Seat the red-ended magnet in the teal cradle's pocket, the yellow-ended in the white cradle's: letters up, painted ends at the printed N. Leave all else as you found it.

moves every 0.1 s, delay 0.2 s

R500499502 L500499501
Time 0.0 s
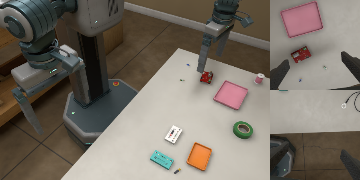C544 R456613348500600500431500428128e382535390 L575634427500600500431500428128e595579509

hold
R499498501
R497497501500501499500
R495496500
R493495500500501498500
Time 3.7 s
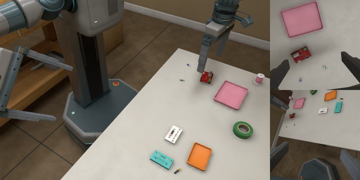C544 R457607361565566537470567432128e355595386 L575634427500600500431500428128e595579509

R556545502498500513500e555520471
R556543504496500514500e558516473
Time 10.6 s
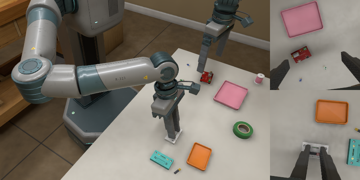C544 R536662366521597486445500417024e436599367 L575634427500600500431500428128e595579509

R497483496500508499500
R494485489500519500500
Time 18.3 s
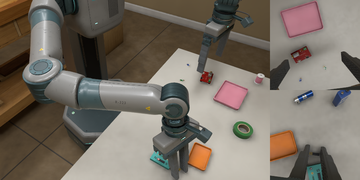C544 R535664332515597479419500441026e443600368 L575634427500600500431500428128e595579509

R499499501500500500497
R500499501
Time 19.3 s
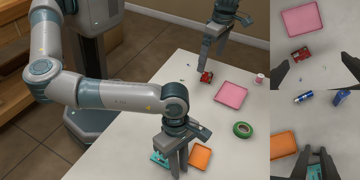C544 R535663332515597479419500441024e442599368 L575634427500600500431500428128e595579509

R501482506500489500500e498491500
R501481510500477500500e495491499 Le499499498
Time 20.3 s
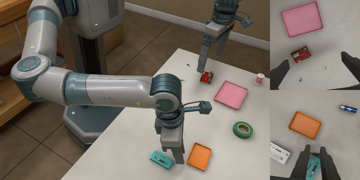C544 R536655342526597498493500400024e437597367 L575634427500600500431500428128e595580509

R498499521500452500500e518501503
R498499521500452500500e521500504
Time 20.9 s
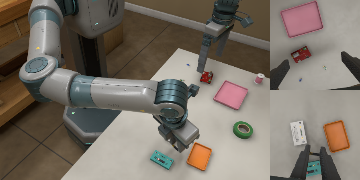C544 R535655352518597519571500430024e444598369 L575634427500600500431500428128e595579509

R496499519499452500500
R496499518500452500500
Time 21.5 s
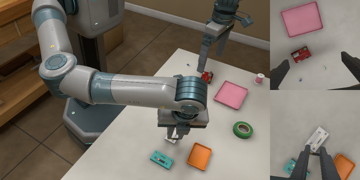C544 R534655361498597526600500509024e456597372 L575634427500600500431500428128e595579509

R496505515500453500500
R497507513500458500500
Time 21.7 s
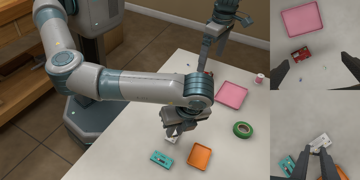C544 R533656363490597524593500537024e459597373 L575634427500600500431500428128e595580509

R497508511500464500500
R498507508500474500500
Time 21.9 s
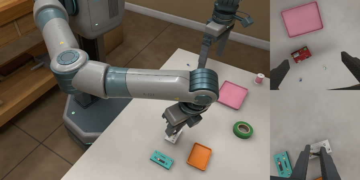C544 R533657366484597520579500562024e461597374 L575634427500600500431500428128e595580509

R498505506500483500500
R499503503
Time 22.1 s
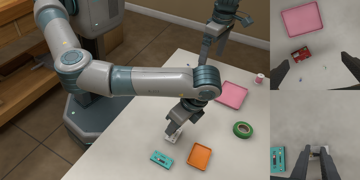C544 R532658367480597517564500577024e462598375 L575634427500600500431500428128e595580509

R499501502500497500500
R499500501500499500500
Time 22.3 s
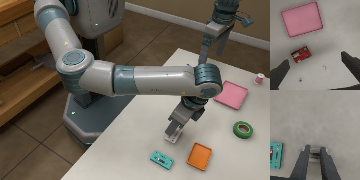C544 R532659368479597515557500582024e463598375 L575634427500600500431500428128e595580509

hold
hold
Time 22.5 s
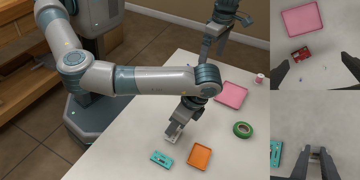C544 R532660368478597514556500583024e463598375 L575634427500600500431500428128e595580509

R499501502502499501500
R498503503504499501500e508499503
R499504503504499501500
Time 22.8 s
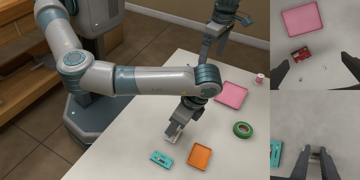C544 R532660368478597514555500583024e463598375 L575634427500600500431500428128e595580509

R499503501e506495502
R500502501
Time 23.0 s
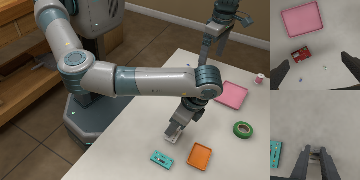C544 R532661369477596517555498584024e464598376 L575634427500600500431500428128e595580509

hold
R500500500499500500500
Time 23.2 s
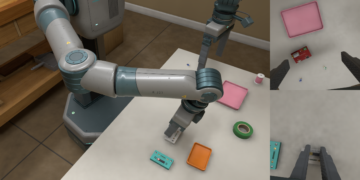C544 R532662369477596518555497584024e464597376 L575634427500600500431500428128e595580509

R500500500497500499500
hold
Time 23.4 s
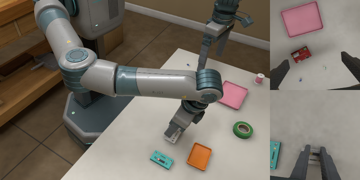C544 R532662369477596518555497584024e464597376 L575634427500600500431500428128e595580509

R499500501496500498500
hold
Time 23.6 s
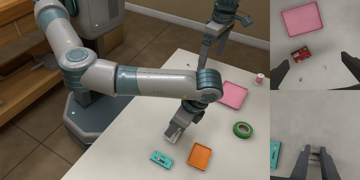C544 R532662369477596517555498584024e463597375 L575633427500600500431500428128e595580509

hold
hold
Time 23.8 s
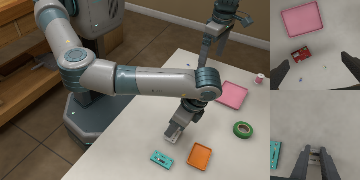C544 R532662369478597514555500584024e462597375 L575634427500600500431500428128e595580509

hold
R499499501500500500510
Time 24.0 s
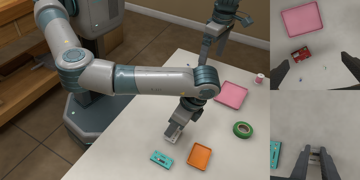C544 R532662369479597514554500584024e462597375 L575634427500600500431500428128e595580509

R499499501500500500508
hold
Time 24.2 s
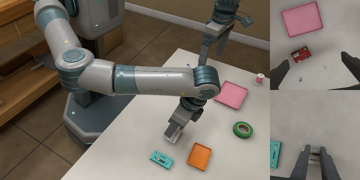C544 R532662369479597514555500584025e462597375 L575634427500600500431500428128e595580509

hold
hold
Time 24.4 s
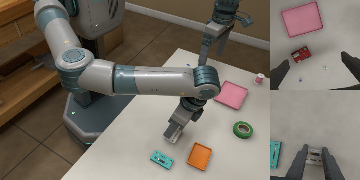C544 R532662369479597514555500584032e462597375 L575634427500600500431500428128e595580509

hold
R500494501
R499488501500500500518
R498477503
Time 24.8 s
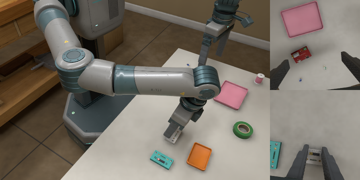C544 R532662369479597514554500584032e462596375 L575634427500600500431500428128e595580509

R495466505
R491456510e493470499
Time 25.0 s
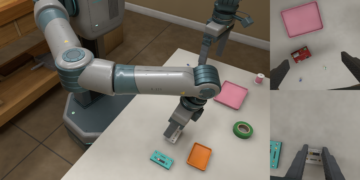C544 R532660369479597514554500584050e462595375 L575634427500600500431500428128e595580509

R485451514e489463498
R482452517e484460498
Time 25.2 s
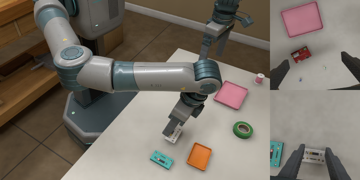C544 R531654369479597514555500584050e460591374 L575634427500600500431500428128e595580509

R480457518e484464499
R483468516
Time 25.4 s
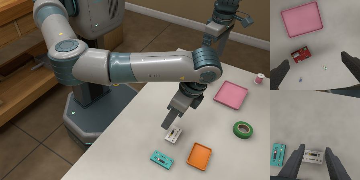C544 R528645372479597514554500584050e457584374 L575634427500600500431500428128e595580509

R486478512
R492488508
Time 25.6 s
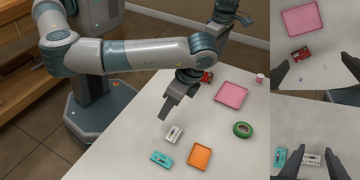C544 R525638375479597513554500584050e454578373 L575634427500600500431500428128e595580509

hold
hold
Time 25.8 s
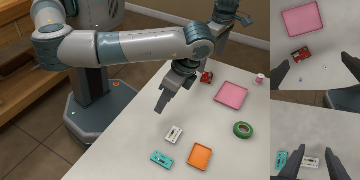C544 R523635377479597514554500584050e452576373 L575634427500600500431500428128e595580509

hold
hold
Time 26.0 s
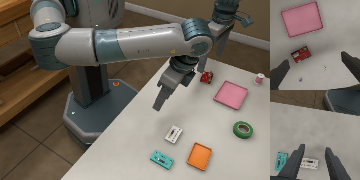C544 R523634377479597514554500584050e452576373 L575634427500600500431500428128e595580509

hold
hold
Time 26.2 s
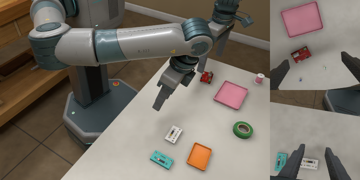C544 R523634377479597514554500584050e452576373 L575634427500600500431500428128e595580509

hold
hold
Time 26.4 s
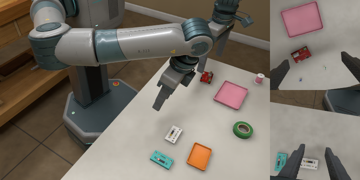C544 R523634377479597514554500584050e452576373 L575634427500600500431500428128e595580509

R499499501
hold
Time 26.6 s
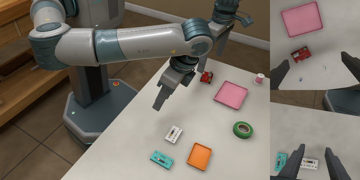C544 R523634377479597514554500584050e452576373 L575634427500600500431500428128e595580509

hold
hold
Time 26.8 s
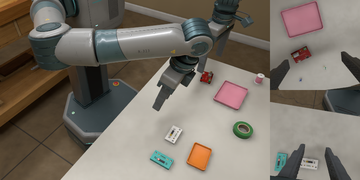C544 R523634377479597514554500584050e452576373 L575634427500600500431500428128e595580509

done
